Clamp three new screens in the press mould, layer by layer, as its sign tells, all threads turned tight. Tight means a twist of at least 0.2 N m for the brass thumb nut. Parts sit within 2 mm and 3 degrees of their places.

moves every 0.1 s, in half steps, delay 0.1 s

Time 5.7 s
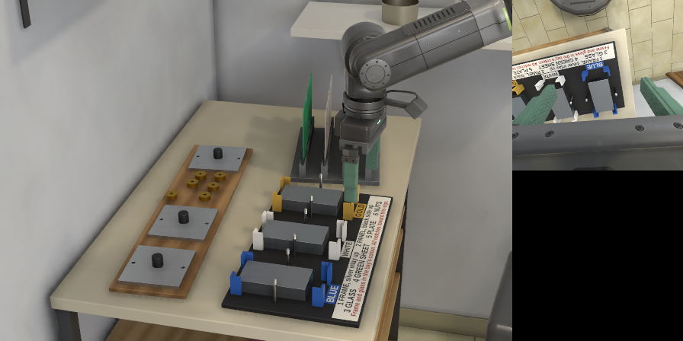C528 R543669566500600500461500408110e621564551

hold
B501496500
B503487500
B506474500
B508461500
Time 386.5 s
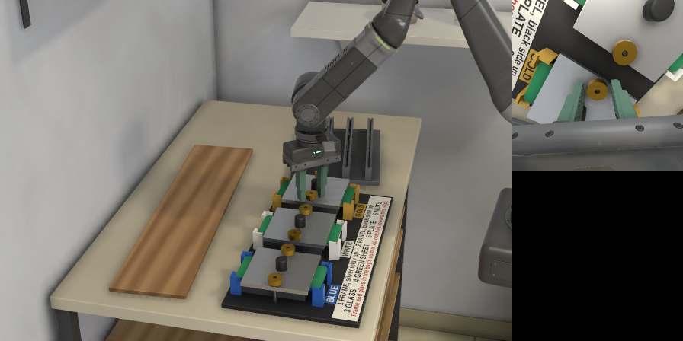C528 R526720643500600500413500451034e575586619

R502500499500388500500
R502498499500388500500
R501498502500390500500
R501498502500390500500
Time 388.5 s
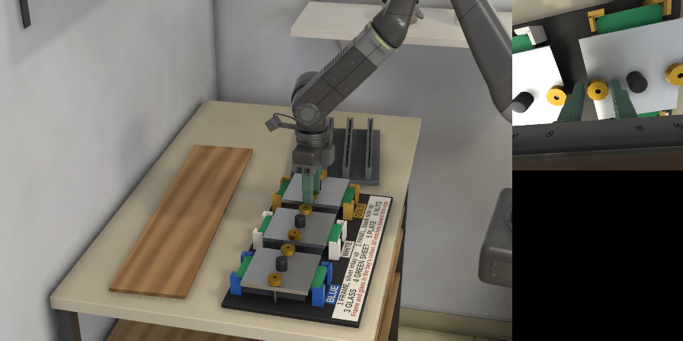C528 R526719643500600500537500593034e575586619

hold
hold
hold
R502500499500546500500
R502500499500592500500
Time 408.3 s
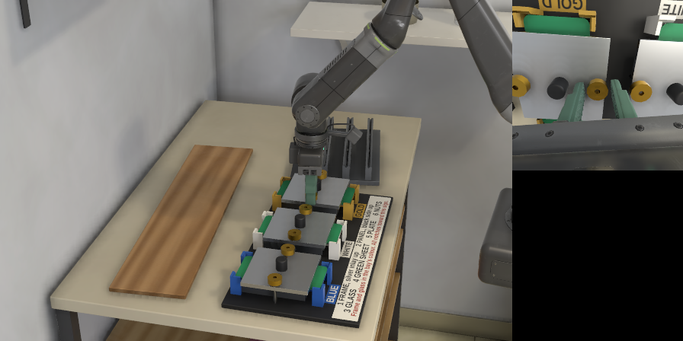C528 R526720643500600500498500400033e575586619

R503498500500390500500
R503500500500390500500
R500500500500390500500
R500498500500390500500
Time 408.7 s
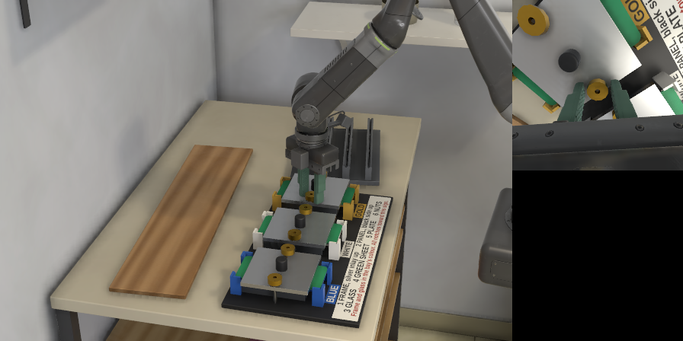C528 R526720643500600500573500432033e575586619

R503498500500390500500
R503498500500390500500
R502498499500390500500
R502498499498390501500
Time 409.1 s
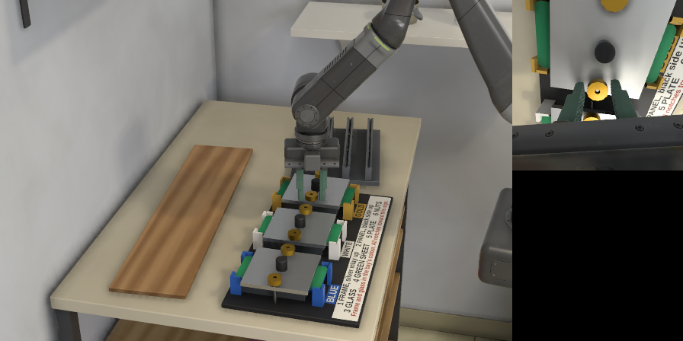C528 R526720643500600500600500508033e575586619

R503500500498390501500
R501500502500390500500
R501498502500398500466
R502498499500436500500
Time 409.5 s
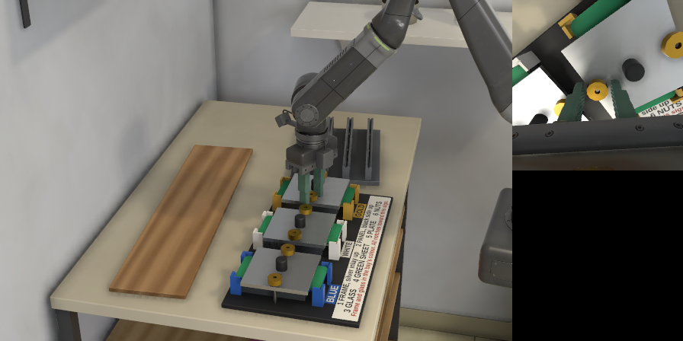C528 R526720643500600500561500579033e574586619

hold
hold
hold
hold
hold
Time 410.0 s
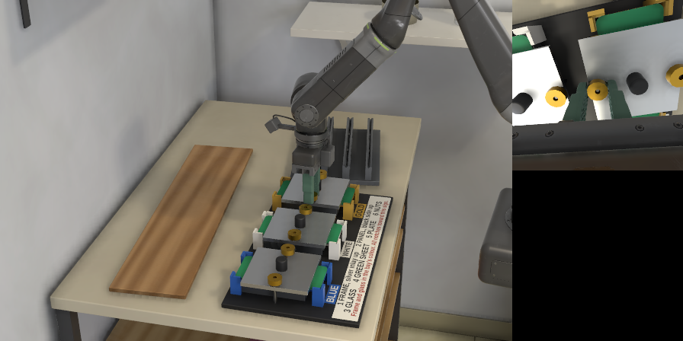C528 R526720643501600500536500593025e575586619

R502498499500546500500
R502498499500590500500
R502498499501606502500
R502498499501608502500
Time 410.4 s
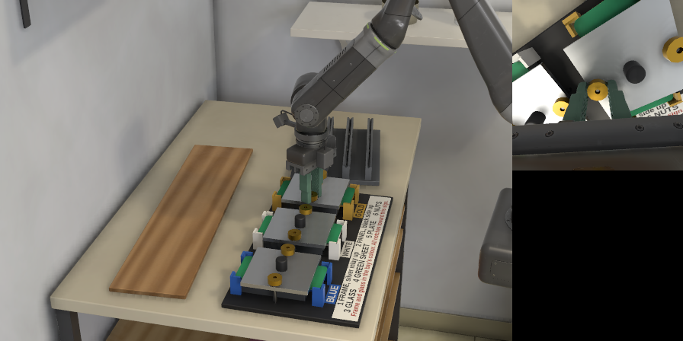C528 R526720643500600500572500569025e575586619

R502498499500608500500
R502498499500608500500
R502498499500608500500
R502498499498608501500
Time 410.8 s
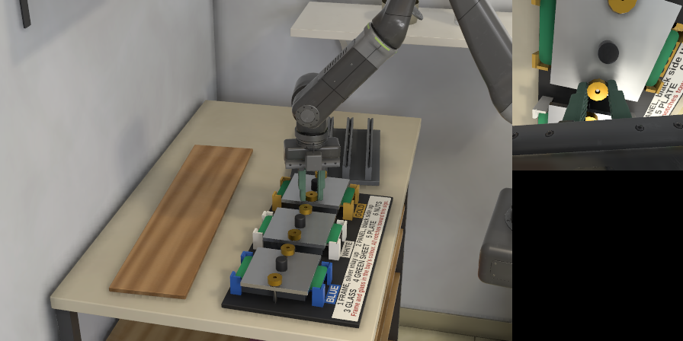C528 R526720643500600500600500495025e575586619

R502498499498608501500
R501498502500608500500
R503498500500608500500
R503498500500608500500
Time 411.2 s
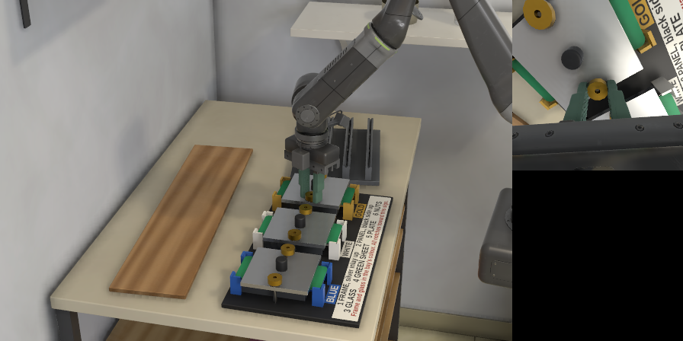C528 R526720643500600500565500424024e575586619

R503500500500608500500
R503500500500606500500
R503498500500606500500
R503498500500608500500
